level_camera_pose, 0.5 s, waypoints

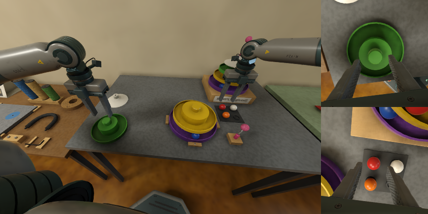R 378 391 472, 1 100 0, 99 -1 -10, 54. L -265 359 331, 0 100 0, 100 0 -10, 62. Camera 1325, 0 69 72, 100 0 0
R595598368501600500599499490054 L434590333500600500600500490062

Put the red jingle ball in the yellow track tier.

R594612368501600500599499490054 L434590333499600500600501490062
